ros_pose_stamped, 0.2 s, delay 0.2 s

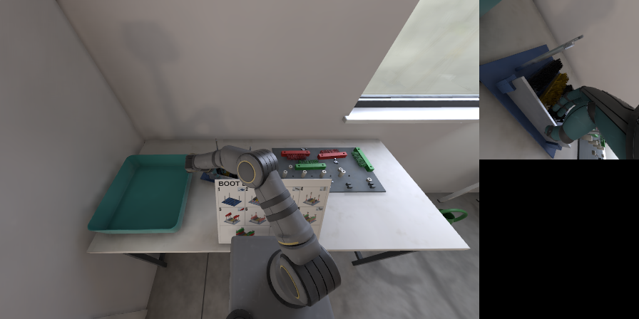R 483 250 77, -16 -32 -93, 93 -38 -3, 27, tips 13 20 104, 20 59 105, 6 59 105. Base. Head 0 50. Camera 17 160 749, 64 0 -77, 0 -100 0
pose: {position: {x: 0.4830, y: 0.2496, z: 0.0768}, orientation: {x: 0.814, y: 0.550, z: -0.160, w: 0.091}}
gripper: {position: 0.0269}
thumb: {thumb_x: 0.0125, thumb_y: 0.0197, thumb_z: 0.1041}
index: {index_x: 0.0202, index_y: 0.0592, index_z: 0.1052}
middle: {middle_x: 0.0056, middle_y: 0.0593, middle_z: 0.1049}
base: {forward: 0.0000, left: 0.0000, turn_left: 0.000}
head: {pan: 0.000, tilt: 0.871}

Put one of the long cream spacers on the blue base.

pose: {position: {x: 0.4856, y: 0.2015, z: 0.1520}, orientation: {x: 0.832, y: 0.528, z: -0.151, w: 0.080}}
gripper: {position: 0.0291}
thumb: {thumb_x: 0.0126, thumb_y: 0.0185, thumb_z: 0.1038}
index: {index_x: 0.0202, index_y: 0.0600, index_z: 0.1052}
middle: {middle_x: 0.0056, middle_y: 0.0601, middle_z: 0.1049}
base: {forward: 0.0000, left: -0.0001, turn_left: 0.000}
